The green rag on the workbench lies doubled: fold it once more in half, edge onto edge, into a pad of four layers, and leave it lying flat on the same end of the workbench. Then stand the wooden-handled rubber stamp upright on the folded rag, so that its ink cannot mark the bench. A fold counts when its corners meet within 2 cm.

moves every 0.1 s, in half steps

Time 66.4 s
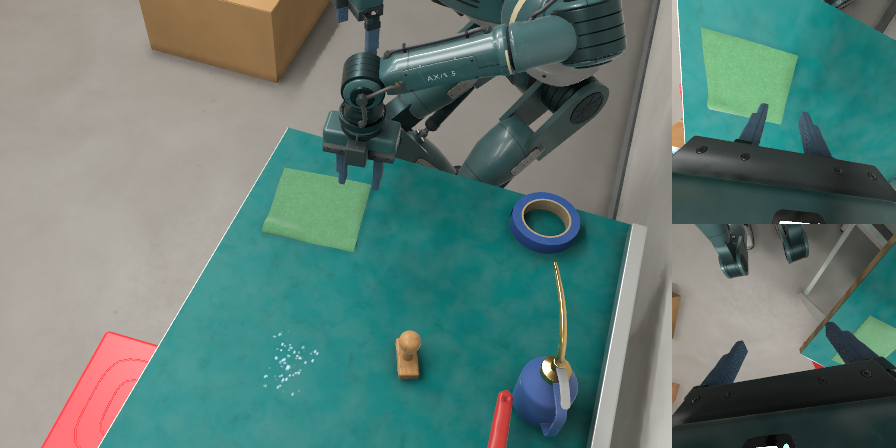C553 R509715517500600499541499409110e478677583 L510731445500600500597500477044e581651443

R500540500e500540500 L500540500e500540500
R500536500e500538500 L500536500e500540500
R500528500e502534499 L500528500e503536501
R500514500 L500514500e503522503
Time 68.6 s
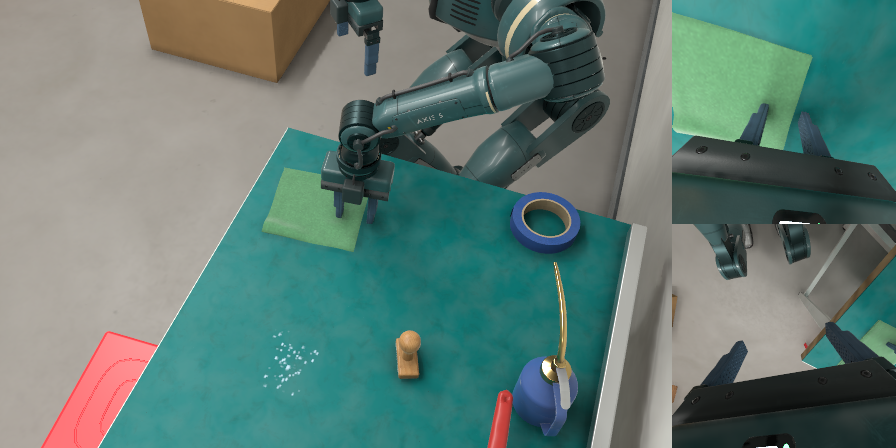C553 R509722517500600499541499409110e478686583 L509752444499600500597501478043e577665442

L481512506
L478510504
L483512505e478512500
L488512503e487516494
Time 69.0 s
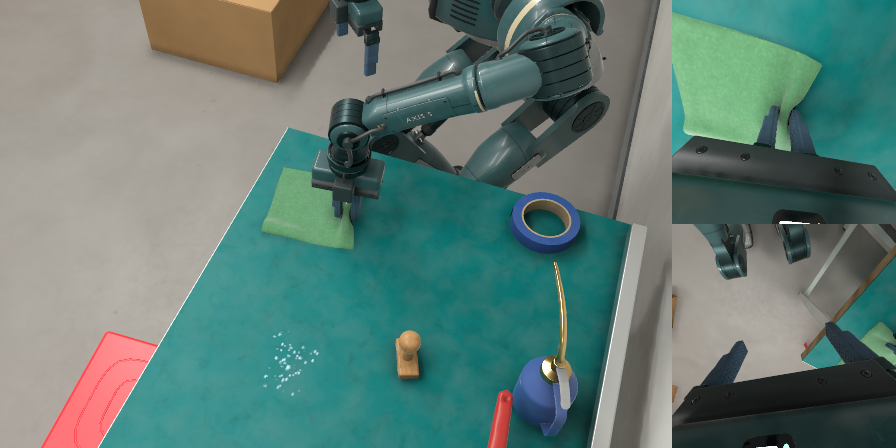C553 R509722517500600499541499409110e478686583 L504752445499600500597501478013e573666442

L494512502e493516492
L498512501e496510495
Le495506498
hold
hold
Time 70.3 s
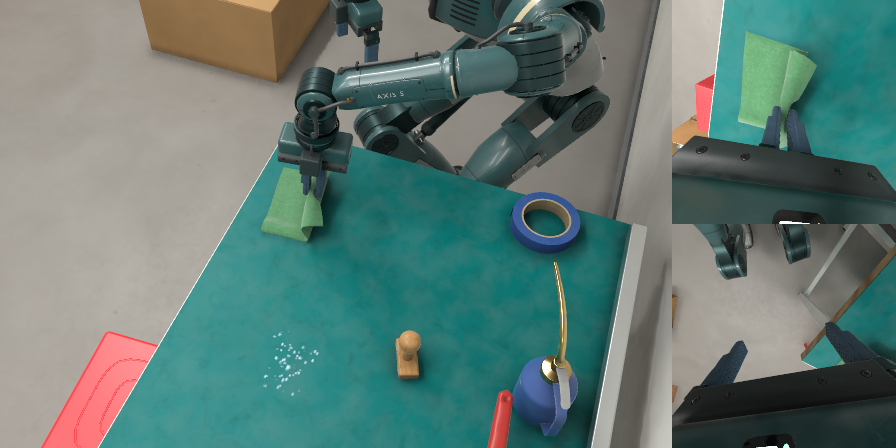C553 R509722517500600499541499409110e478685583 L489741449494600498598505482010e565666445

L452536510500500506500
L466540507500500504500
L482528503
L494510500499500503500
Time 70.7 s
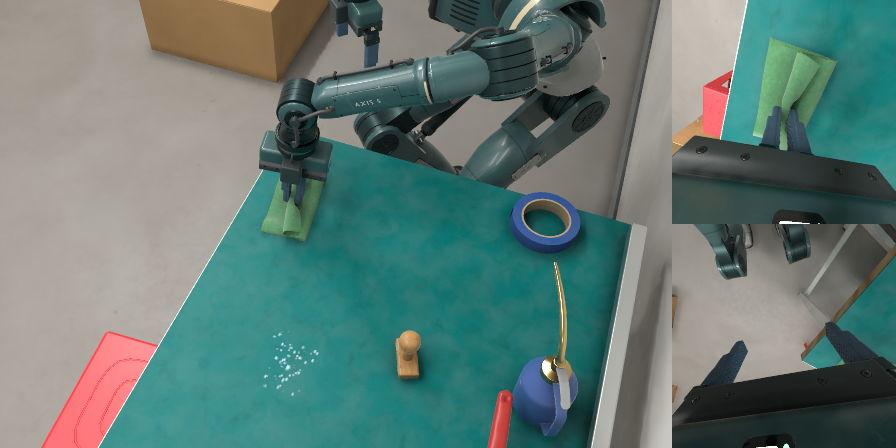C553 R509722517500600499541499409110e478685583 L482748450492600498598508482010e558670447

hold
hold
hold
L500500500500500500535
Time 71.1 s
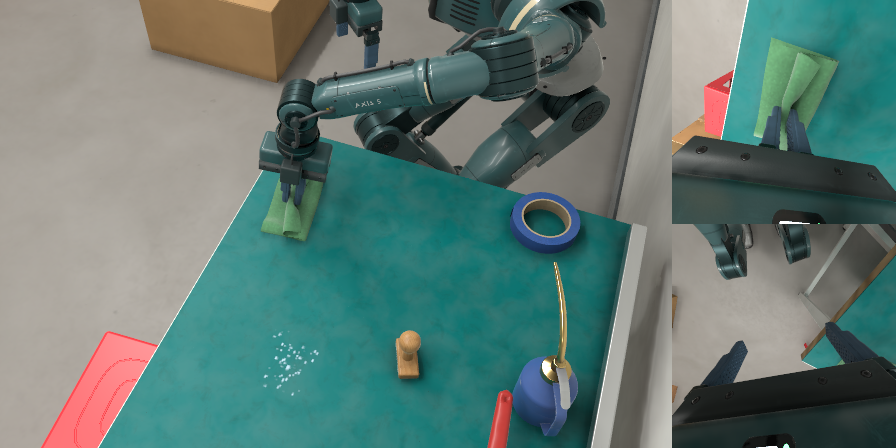C553 R509722517500600499541499409110e478686583 L481748450491600498598509482010e558670447

hold
hold
hold
hold
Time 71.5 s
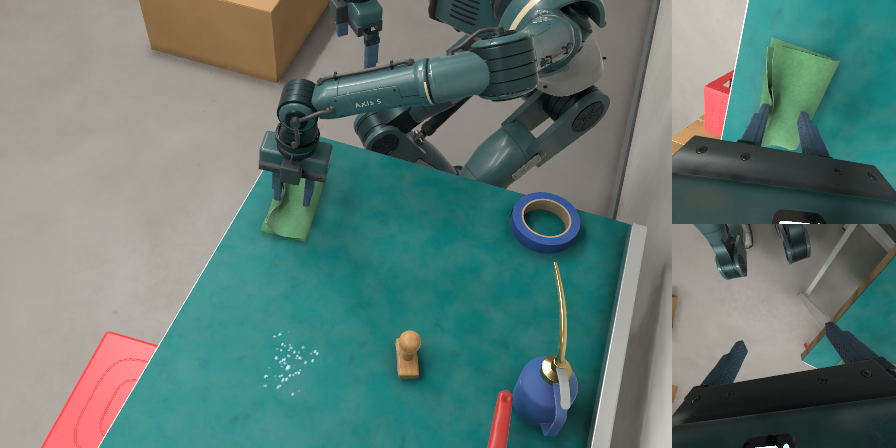C553 R509722517500600499541499409110e478686583 L481748450491600498598509482045e558670447

hold
L498498501
L483490505498504507500
L469480508497508514500
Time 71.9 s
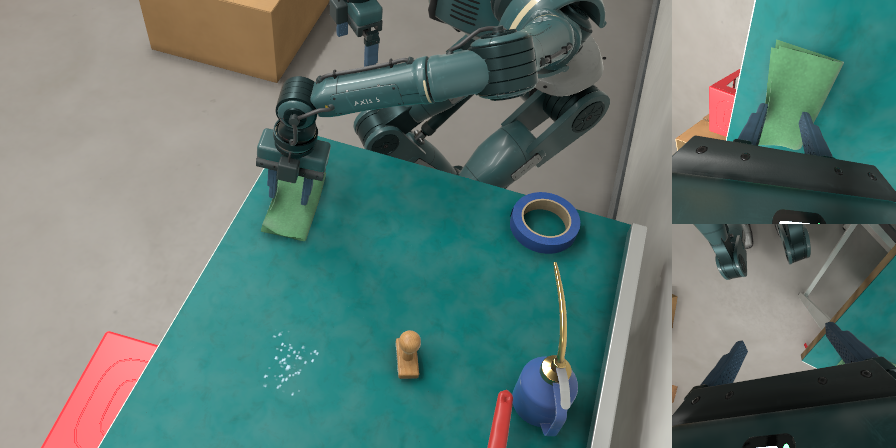C553 R509722517500600499541499409110e478686583 L479747451487599497597512480045e558670447

L474468506e504498500
L490462502e504500499
L497474499
hold
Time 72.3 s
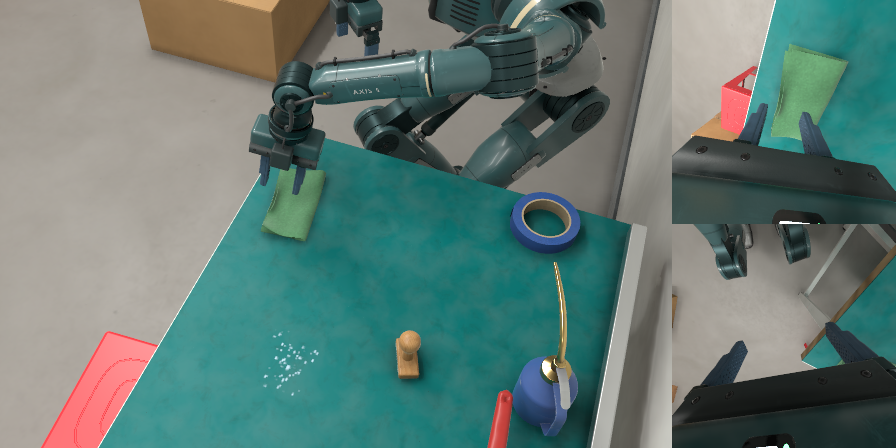C553 R509722517500600499541499409110e478686583 L477741451484599497596515478045e558669448

L500498500
hold
L500500496500500500460
L503502475498500505460
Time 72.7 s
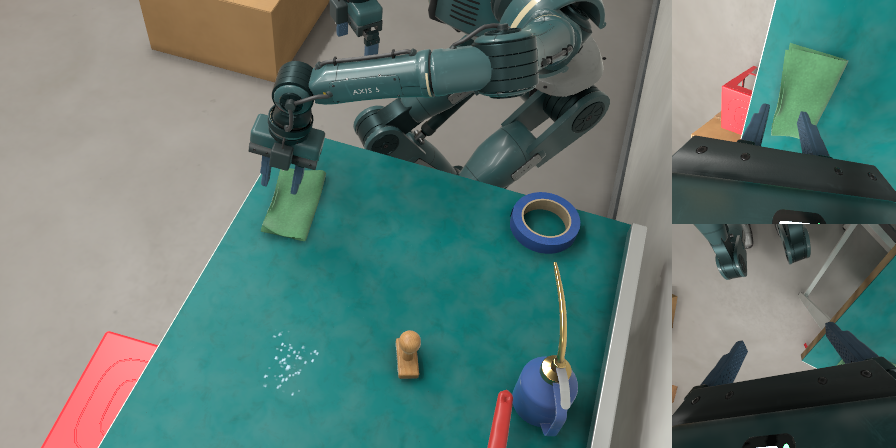C553 R509722517500600499541499409110e478686583 L477740451484599497596515478036e558669448

L506504455494500511460
L504504440492500518500
L500510440490500519500
L492530458494500511500
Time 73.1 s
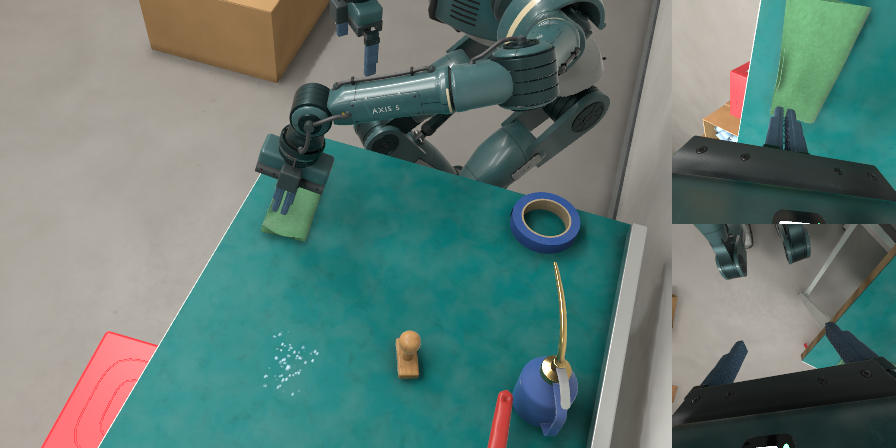C553 R509722517500600499541499409110e478686583 L477742439472596491594525477000e565670443

L479546480498500505500
L474544495
L477530501
L486514503
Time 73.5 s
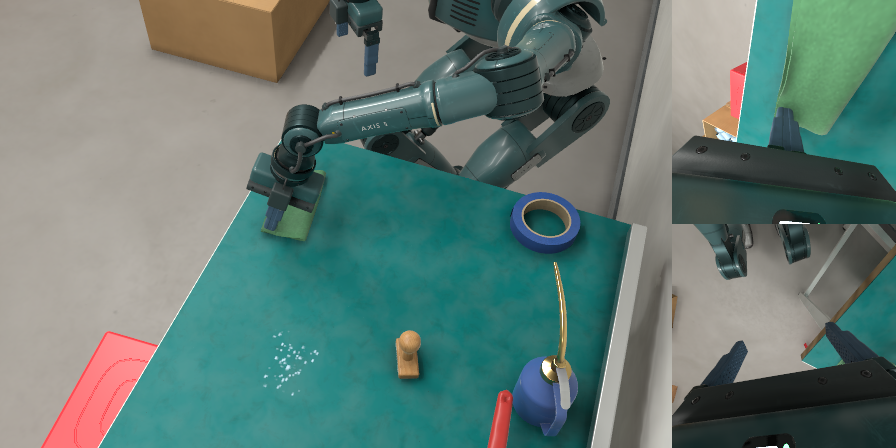C553 R509722517500600499541499409110e478686583 L472751437471595491594526477000e560675444

hold
hold
L500502500
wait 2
L503474497499502498540
L506444493499504498540
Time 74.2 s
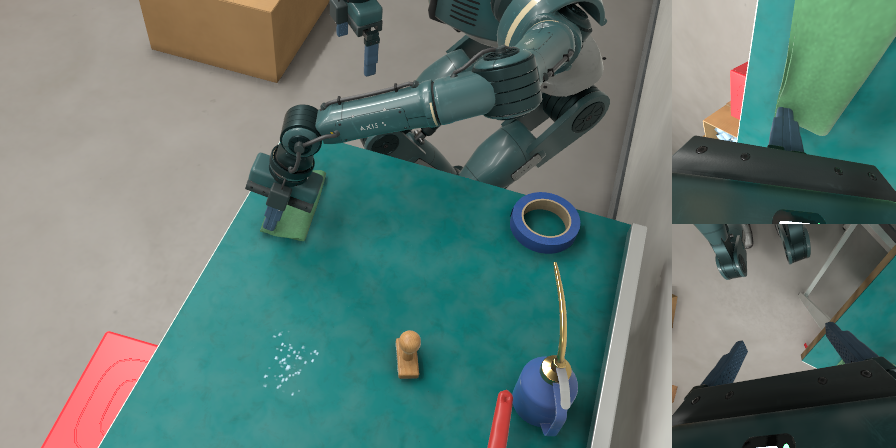C553 R509722516500600499541499409110e478686583 L472749437472596491594525476001e560675444

L514418486499504498540
L526412474499506496540
L544422454497510493539
L560444440496514491500
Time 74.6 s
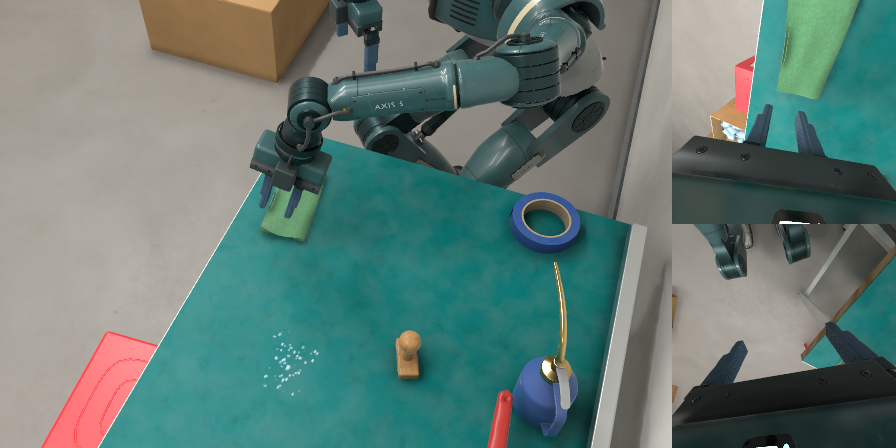C553 R509722517500600499541499409110e478686583 L478731432474596491593523471037e567669443

L570472427494514491500
L574488421494514491500
L577496422496514489500
L576498420496512489500
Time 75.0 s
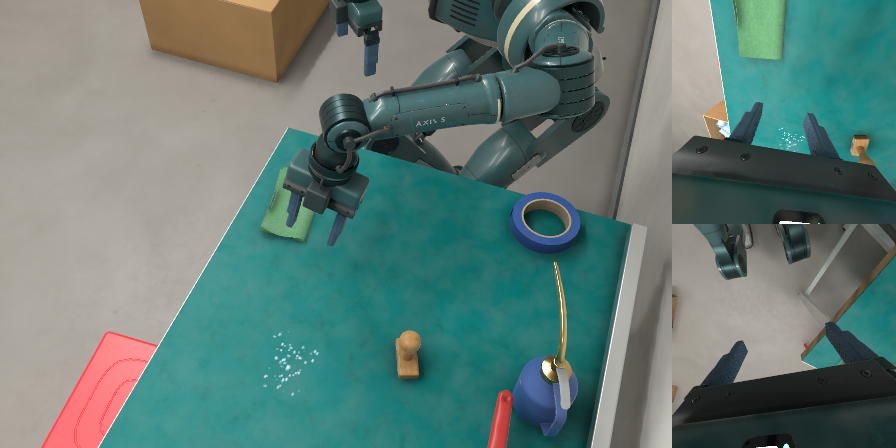C553 R509722517500600499541499409110e478686583 L493727415479597490591515460058e578671439

L576496420494512491500
L576496420494514491500
L575496423494514491500
L575496423494512491500
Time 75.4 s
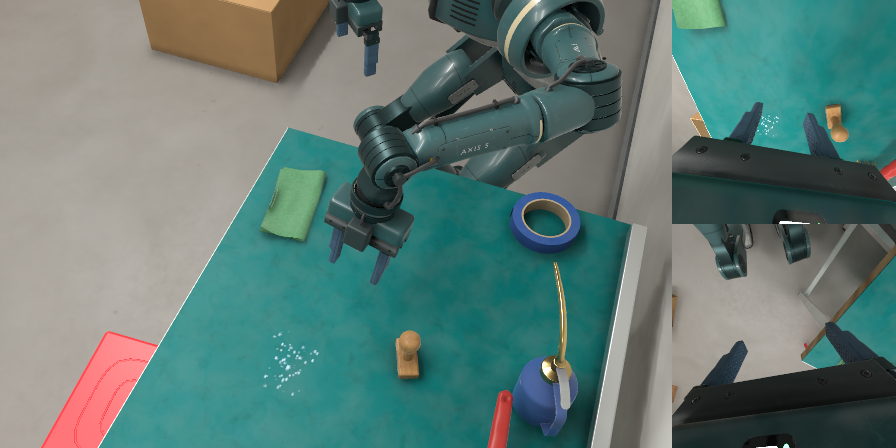C553 R509722517500600499541499409110e478686583 L509726398484598489587509451058e586674436

L576496420494512491500
L574498421494512491500
L564498434496510491500
L548498448497508493500
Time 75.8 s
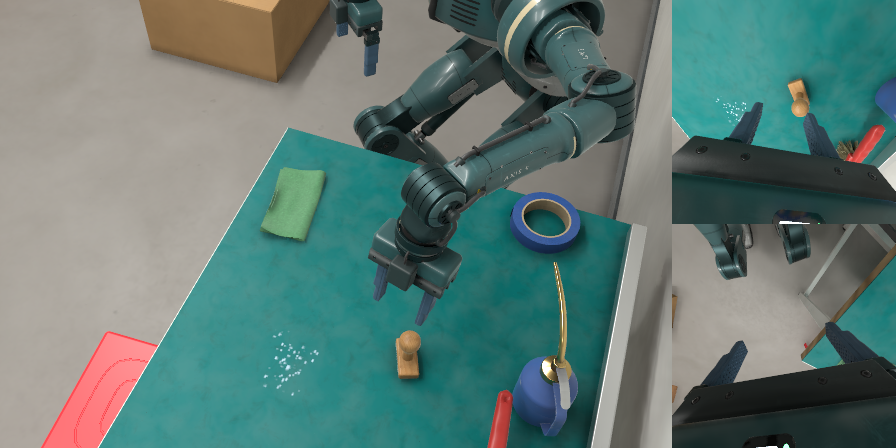C553 R509722517500600499541499409110e478686583 L525726382489598487582502443058e591676434

L528498472497506497500
L511500489
hold
L498500501
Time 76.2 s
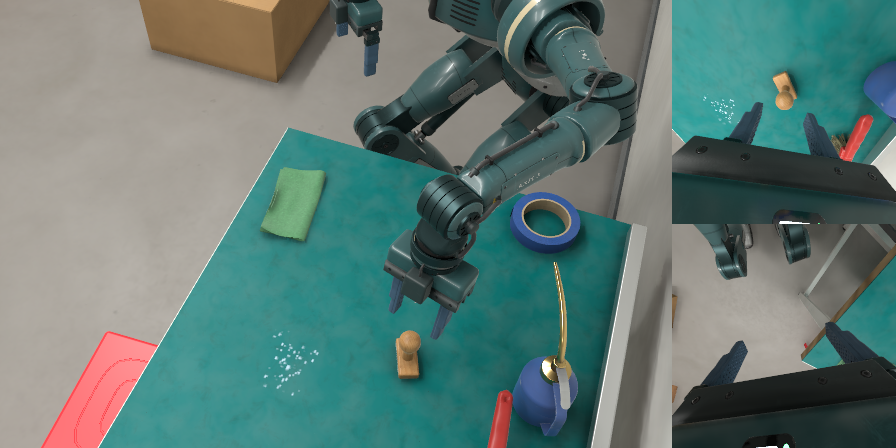C553 R509722517500600499541499409110e478686583 L528725378490598486581500441058e591677434

hold
hold
hold
L498498501
hold
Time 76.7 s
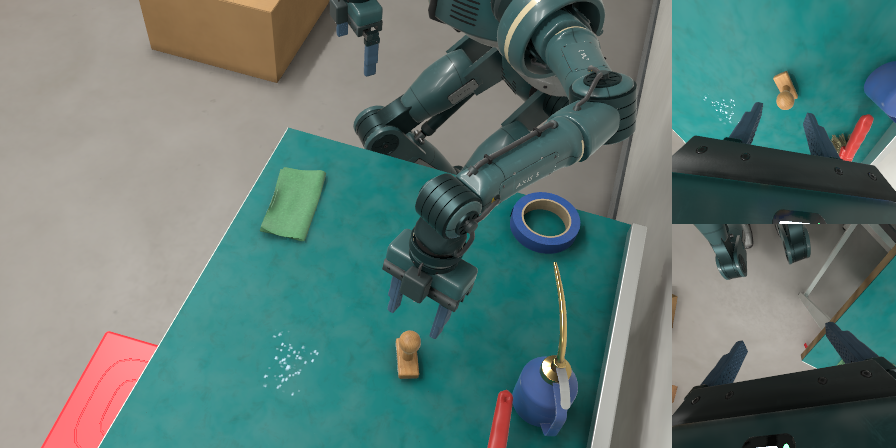C553 R509722517500600499541499409110e478686583 L528725378490598486581500441058e591677434

hold
hold
L500526494
L498552490
L497568488
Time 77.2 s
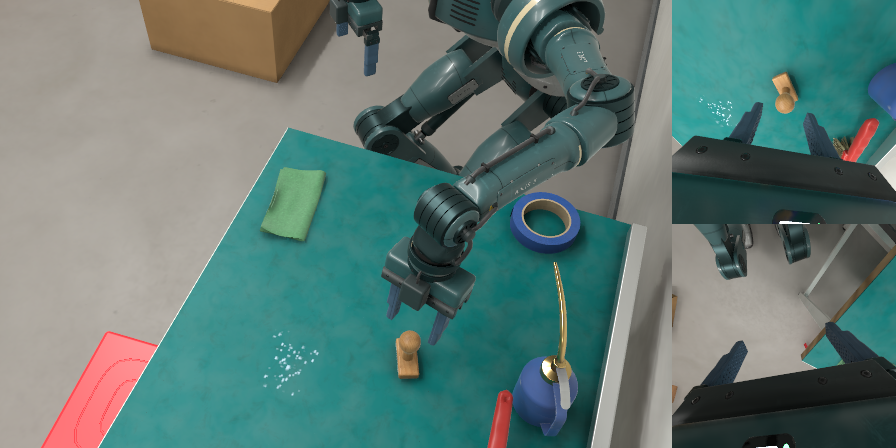C553 R509722517500600499541499409110e478686583 L528731377490598486581500441058e591679433

L494568490
L494558491
L495544493
L496522495
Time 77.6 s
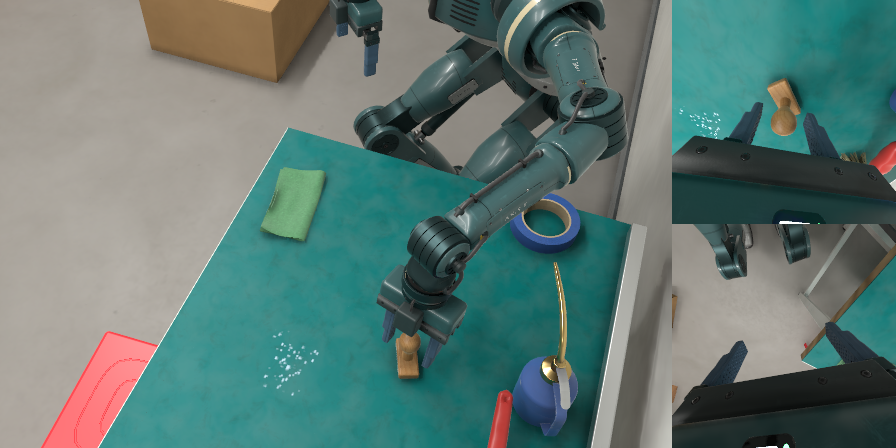C553 R509722517500600499541499409110e478686583 L527743375490598486581500441058e589683432

L497508499
L500500500
hold
hold
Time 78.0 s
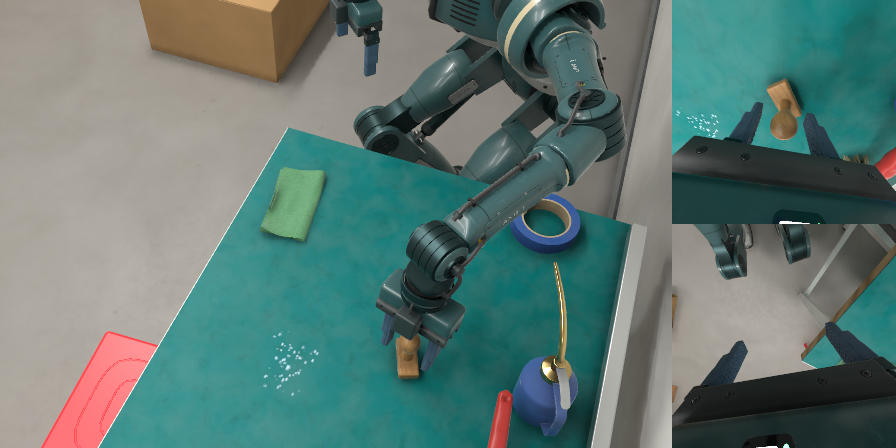C553 R509722517500600499541499409110e478686583 L526744375490598486581500441058e589683432

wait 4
L502500499500500500468
hold
hold
hold
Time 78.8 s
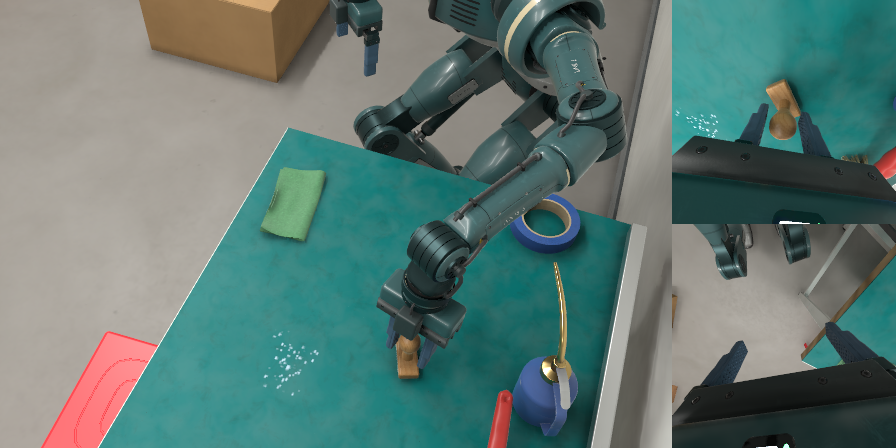C553 R509722517500600499541499409110e478686583 L527744375490598486581500441039e589683432

hold
hold
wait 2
L498488501
L496464506
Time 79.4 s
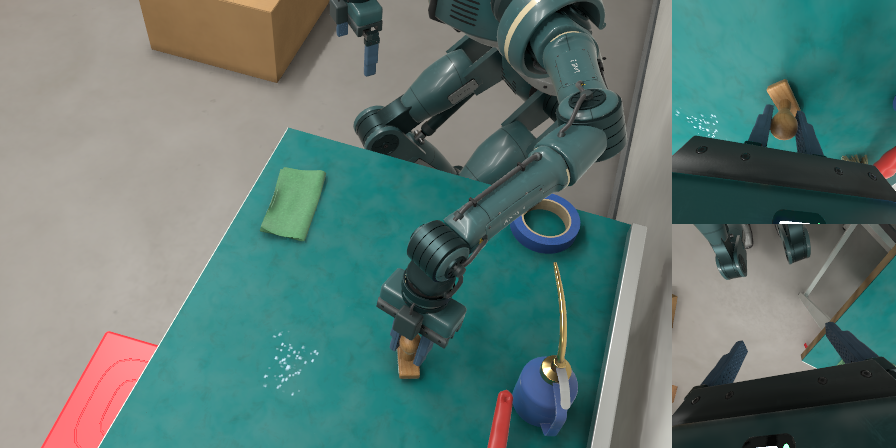C553 R509722516500600499541499409110e478686583 L527743375490598486581500441031e589683432

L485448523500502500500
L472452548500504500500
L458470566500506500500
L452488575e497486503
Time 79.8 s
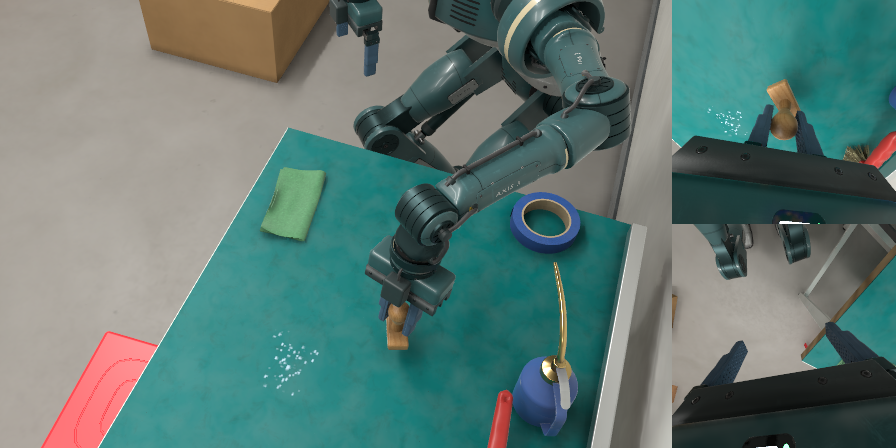C553 R509722517500600499541499409110e478686583 L521734384489598486579500439031e590678434

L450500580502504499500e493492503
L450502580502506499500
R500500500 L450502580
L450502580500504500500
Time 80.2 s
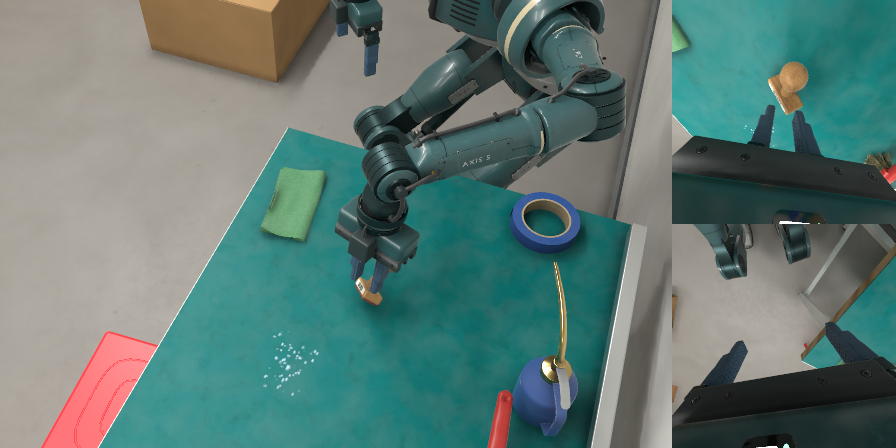C553 R509722517500600499541499409110e478686583 L512734399489598486577500437026e587676435

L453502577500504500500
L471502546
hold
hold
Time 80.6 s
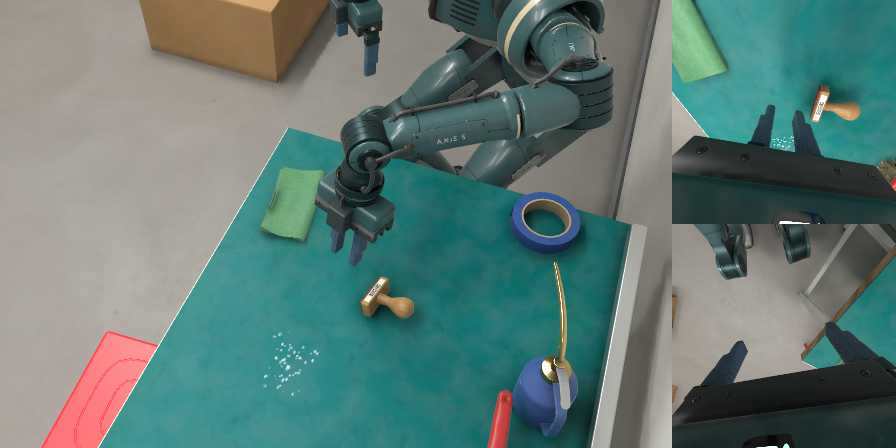C553 R509722516500600499541499409110e478686583 L504735412489598486576499436026e583673436

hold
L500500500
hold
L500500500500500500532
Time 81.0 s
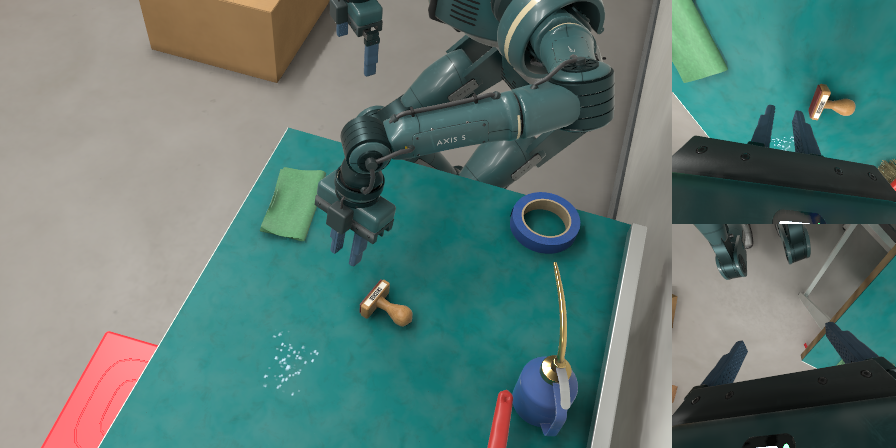C553 R509722517500600499541499409110e478686583 L504735412489598486576500435026e583673436

L503500497500506500500
L508500493499516503500
L513500489500526504500
L516500485500534504500
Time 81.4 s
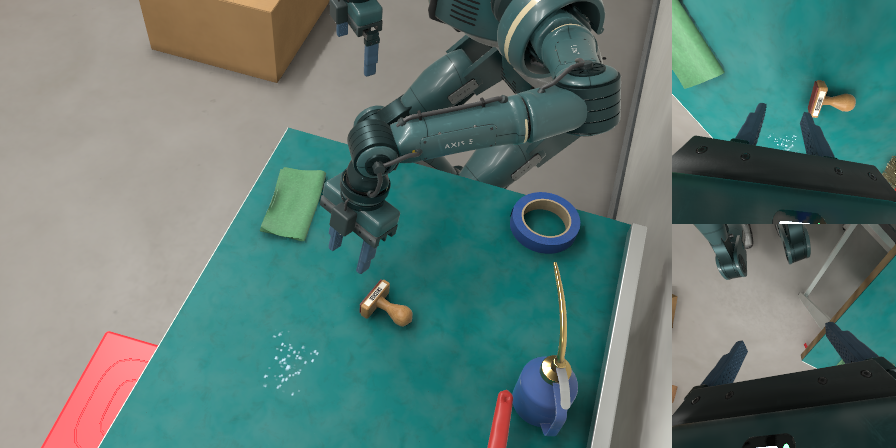C553 R509722517500600499541499409110e478686583 L506735410486598488569501428054e586675435

L517500484500536504500
L517500484500536504500
L517500484500536504500
L517500484498536505500
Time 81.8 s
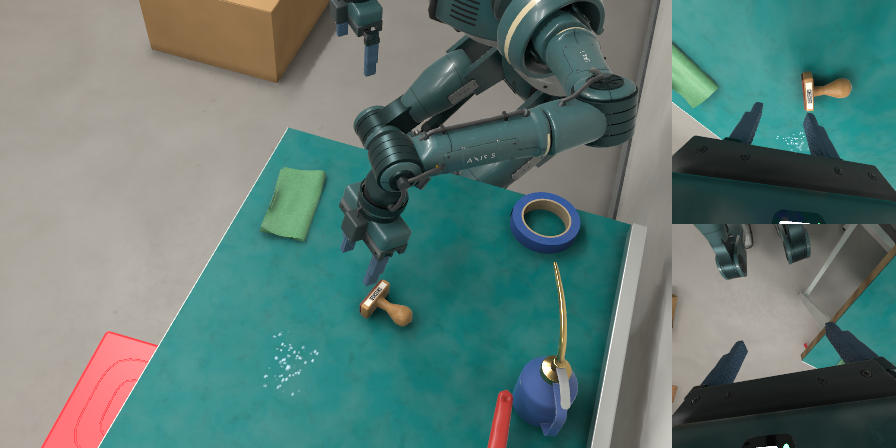C553 R509722517500600499541499409110e478686583 L509735407480598492547503412058e592678434

L517500484498536505500
L517502484499538503500
L519502484499538503500
L520502486500536504500
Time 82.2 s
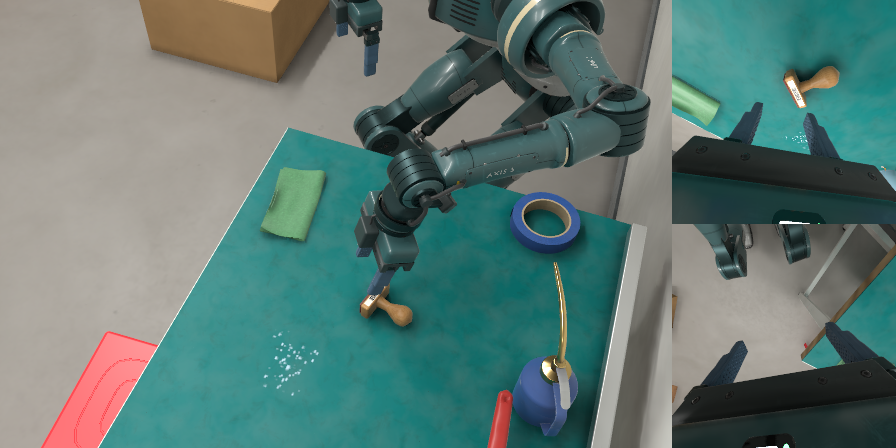C553 R509722517500600499541499409110e478686583 L513735403475597498520503402058e597682432

L520500486500536504500
L518500486500536504500
L518500486500536504500
L520500486500536504500
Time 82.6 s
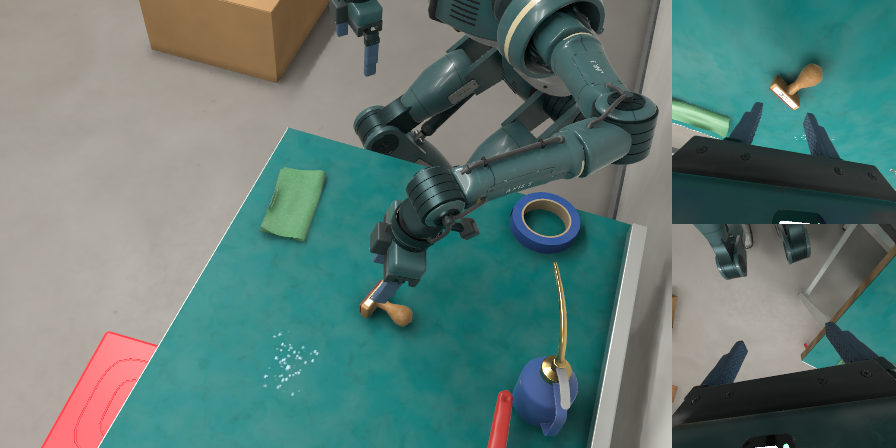C553 R509722517500600499541499409110e478686583 L517735401472596504497503400058e600684432

L517500484500536504500
L517502484498538505500
L516502487497538503500
L517502489500536504500
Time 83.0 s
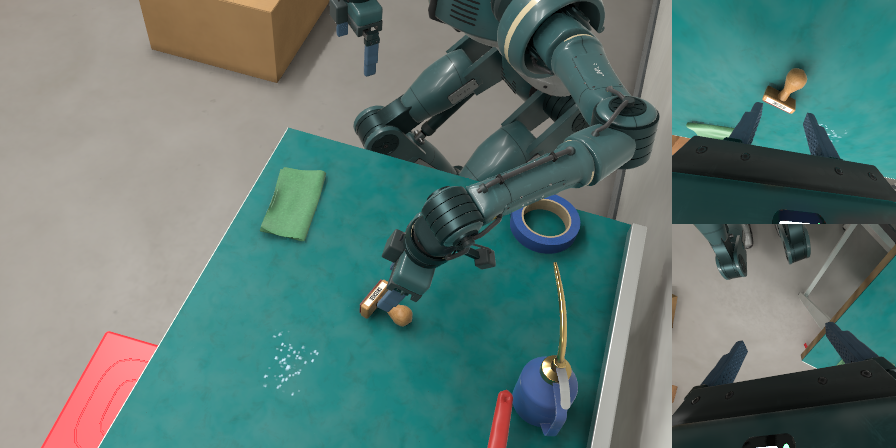C553 R509722517500600499541499409110e478686583 L521735397471595512466502406058e600686431

L514504492500536504500
L512508493500536504500
L513522490499530503500e491500499
L517546484499520503500e496500500
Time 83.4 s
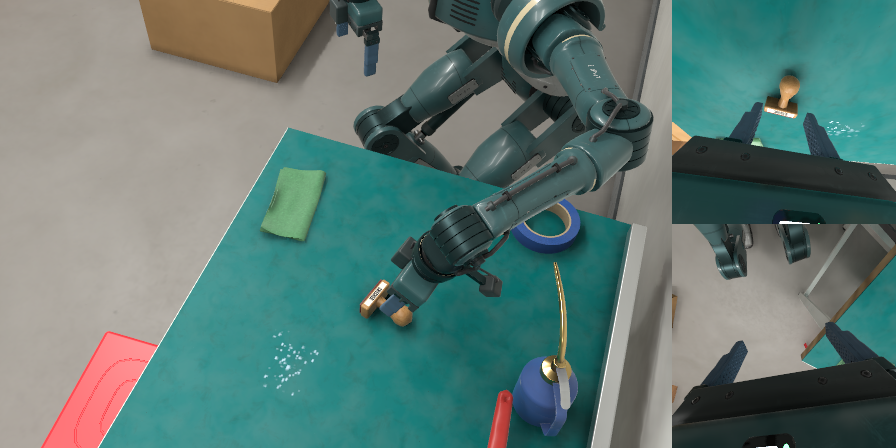C553 R509722517500600499541499409110e478686583 L524737395472594520443501418058e598687431

L515554488498510501500
L506550493
L502542499500500500500
L502534499
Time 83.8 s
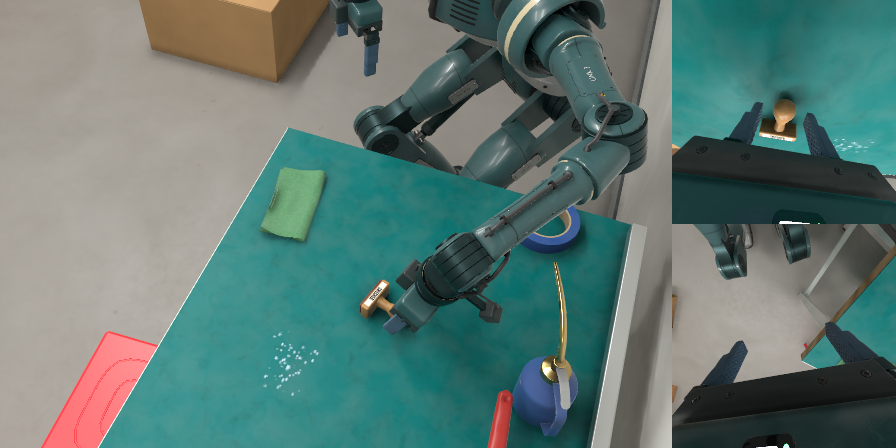C553 R509722517500600499541499409110e478686583 L526748394473594520439500420058e598689431

L500520500
hold
hold
L500498500500500500497
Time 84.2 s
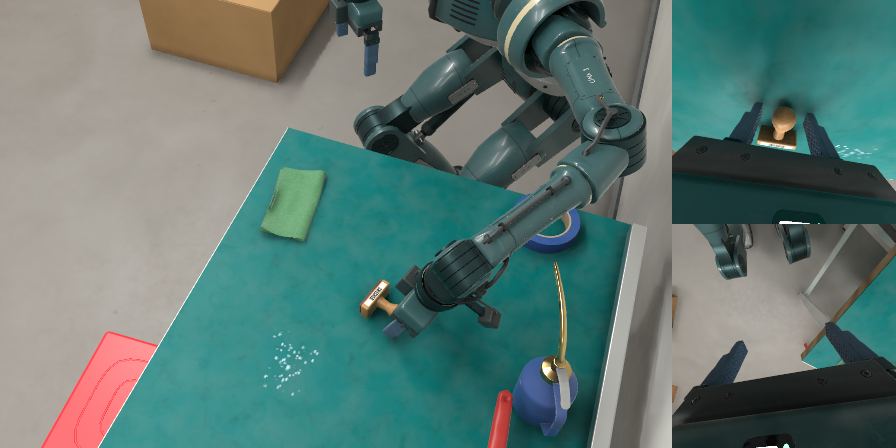C553 R509722517500600499541499409110e478686583 L526751394473594521440500420058e598689431

L500500500
L500500500500500500497
hold
L500500500500500500497
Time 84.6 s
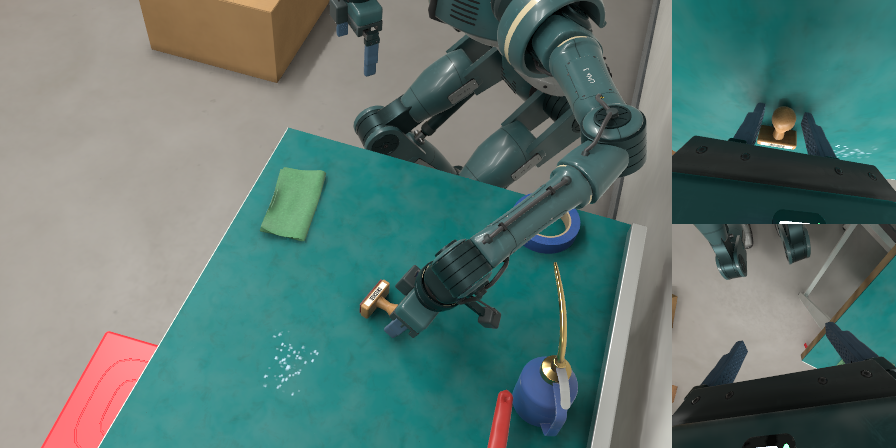C553 R509722517500600499541499409110e478686583 L526751394473594521440500420052e598689431

hold
L500500500500500500497
hold
L500500500500500500497
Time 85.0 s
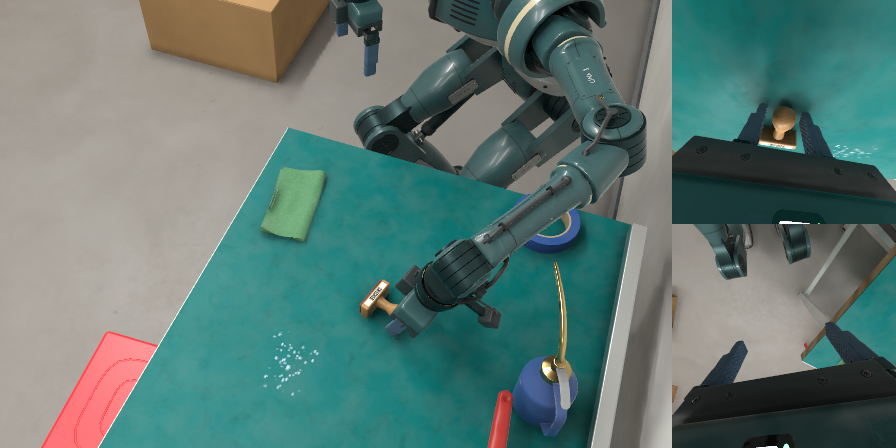C553 R509722517500600499541499409110e478686583 L526751394473594521439500420046e598689431

hold
L500500500500500500497
hold
L500500500500500500497
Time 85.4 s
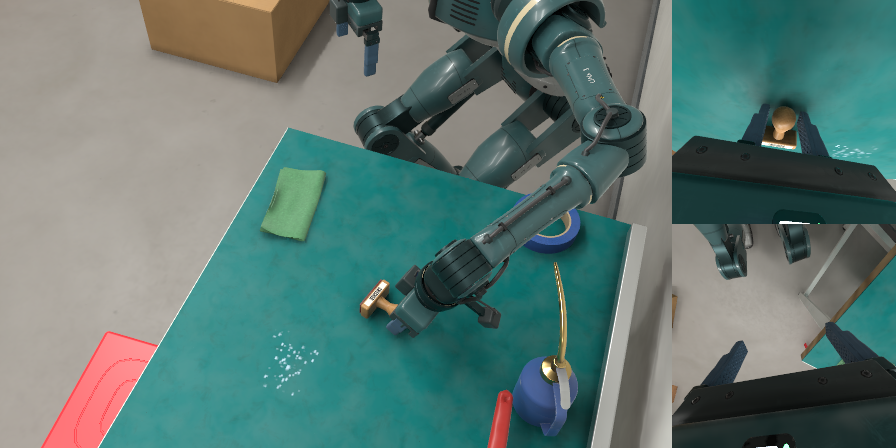C553 R509722517500600499541499409110e478686583 L526750394473594521439500420040e598689431

hold
L500500500500500500497
hold
L500500500500500500497
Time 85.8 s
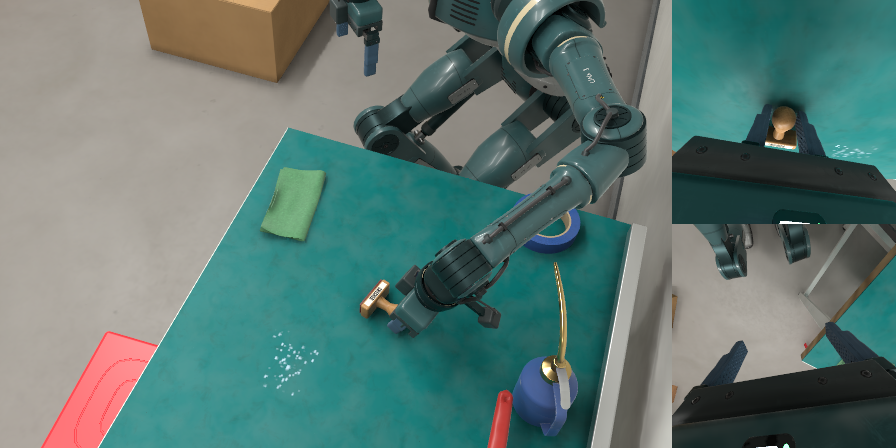C553 R509722517500600499541499409110e478686583 L526750394473594521439500420034e598689431

hold
L500500500500500500497
hold
hold
L500500500500500500496
L500500500500500500509
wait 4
L495480504
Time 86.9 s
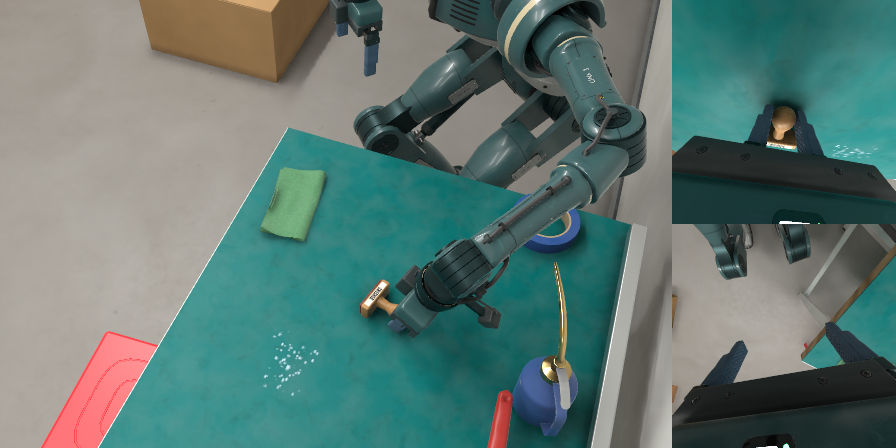C553 R509722516500600499541499409110e478686583 L526750394473594521440500420031e598689431

L490458508
L487444510
L487444510500500500509
L487442510
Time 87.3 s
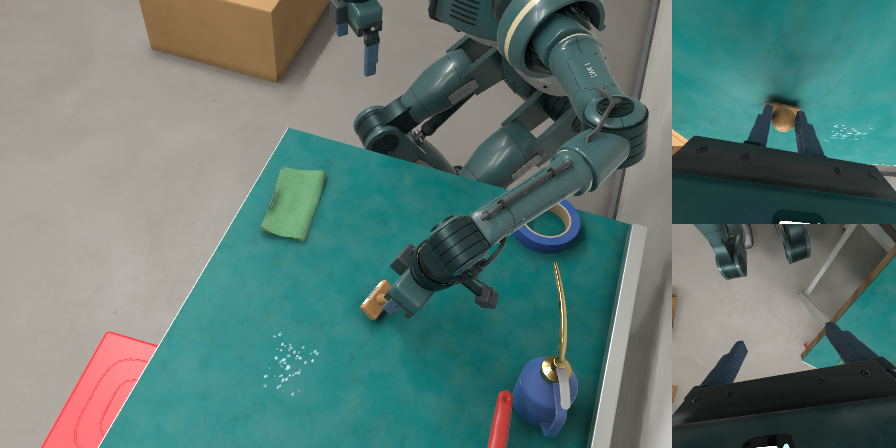C553 R509722516500600499541499409110e478686583 L523739396473594520440500420032e597686431

L485442512
L487446511
L488452509
L491470506
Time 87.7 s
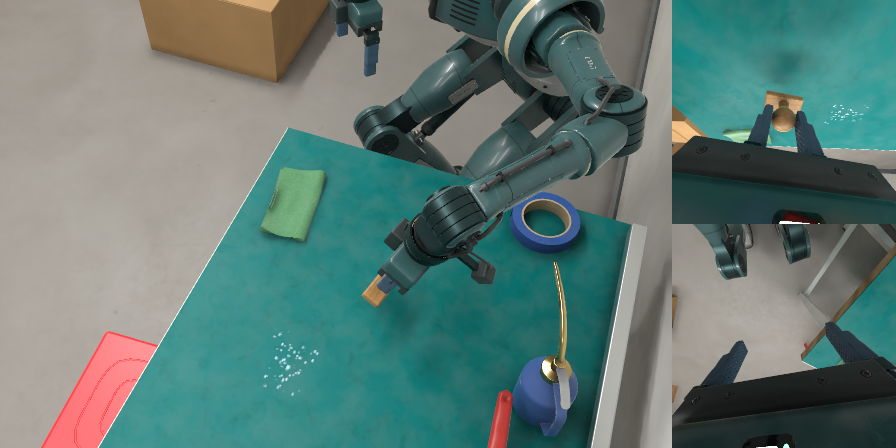C553 R509722517500600499541499409110e478686583 L521728398472594520440499420031e595681432

hold
hold
hold
L486502519499496496508
L470502538497490493500e491482506
